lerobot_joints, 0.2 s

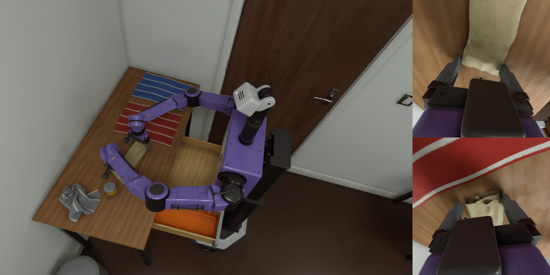R joints 78 15 97 67 44 108 -60, 583 -49 143, 0 0 -100, -97 23 0, 94. L joints 93 22 71 61 -51 -90 -40, 627 155 142, 0 0 -100, -97 23 0, 92. Torso joints 727. Base. Camera 215 655 1365, 1 -58 -82, -97 -21 14
{"right_j1.pos": 77.9, "right_j2.pos": 14.9, "right_j3.pos": 96.8, "right_j4.pos": 66.8, "right_j5.pos": 43.6, "right_j6.pos": 107.6, "right_j7.pos": -59.8, "right_grip.pos": 100, "left_j1.pos": 93.2, "left_j2.pos": 21.7, "left_j3.pos": 70.7, "left_j4.pos": 60.6, "left_j5.pos": -51.4, "left_j6.pos": -90.3, "left_j7.pos": -39.5, "left_grip.pos": 98, "t1.pos": 727.3, "forward.pos": 0.0, "left.pos": 0.0, "turn_left.pos": 0.0}

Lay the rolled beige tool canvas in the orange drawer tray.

{"right_j1.pos": 77.3, "right_j2.pos": 14.7, "right_j3.pos": 96.7, "right_j4.pos": 66.4, "right_j5.pos": 43.5, "right_j6.pos": 106.8, "right_j7.pos": -59.7, "right_grip.pos": 100, "left_j1.pos": 92.7, "left_j2.pos": 21.6, "left_j3.pos": 70.5, "left_j4.pos": 60.3, "left_j5.pos": -51.8, "left_j6.pos": -89.6, "left_j7.pos": -39.8, "left_grip.pos": 98, "t1.pos": 727.3, "forward.pos": -0.2, "left.pos": 0.0, "turn_left.pos": 0.0}
